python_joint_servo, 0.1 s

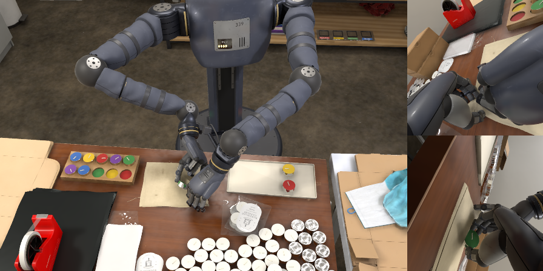R joints 96 45 -123 123 6 -72 41, 571 -210 29, 63 -58 -51, 68 74 0, 31, tips 14 24 124, 24 70 125, 6 69 125, -10 43 56, -22 42 51. L joints 82 -4 -87 51 87 -51 -8, 624 -163 16, 0 0 -100, -48 88 0, 26, tips 15 -26 125, 21 -67 125, 4 -67 125, -13 -67 122, -27 -70 109. Torso joints 518. Base. Camera 1263 -165 1032, -66 2 -76, 10 99 -5
right.servo_j([1.682, 0.786, -2.155, 2.147, 0.101, -1.253, 0.724])
right.gripper.move(0.031)
right.move_thumb(0.014, 0.024, 0.124)
right.move_index(0.024, 0.070, 0.125)
right.move_middle(0.006, 0.069, 0.125)
right.move_ring(-0.010, 0.043, 0.056)
right.move_little(-0.022, 0.042, 0.051)
left.servo_j([1.434, -0.078, -1.515, 0.885, 1.511, -0.894, -0.145])
left.gripper.move(0.026)
left.move_thumb(0.015, -0.026, 0.125)
left.move_index(0.021, -0.067, 0.125)
left.move_middle(0.004, -0.067, 0.125)
left.move_ring(-0.013, -0.067, 0.122)
left.move_little(-0.027, -0.070, 0.109)
torso.move(0.518)
base.move(0.000, 0.000, 0.000)

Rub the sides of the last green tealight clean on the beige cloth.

right.servo_j([1.681, 0.787, -2.156, 2.145, 0.101, -1.250, 0.725])
right.gripper.move(0.016)
right.move_thumb(0.015, 0.032, 0.123)
right.move_index(0.024, 0.066, 0.124)
right.move_middle(0.006, 0.067, 0.124)
right.move_little(-0.021, 0.041, 0.052)
left.servo_j([1.433, -0.080, -1.515, 0.881, 1.512, -0.896, -0.148])
left.move_index(0.022, -0.067, 0.125)
